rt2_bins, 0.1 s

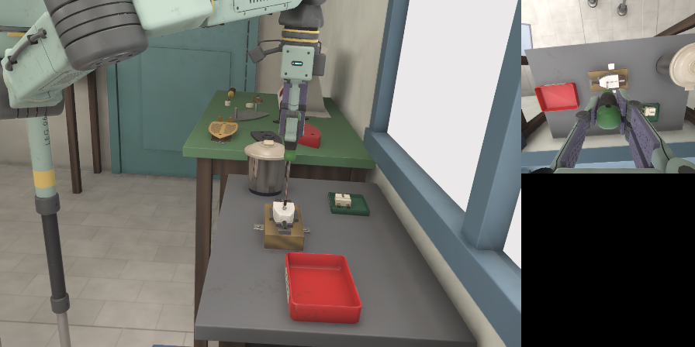R 682 148 921, 0 0 -100, -23 97 0, 28. Base. Camera 879 -623 1123, -29 89 -35, 94 33 6

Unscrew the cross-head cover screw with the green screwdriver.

0 128 128 128 129 127 86 216 128 128 128
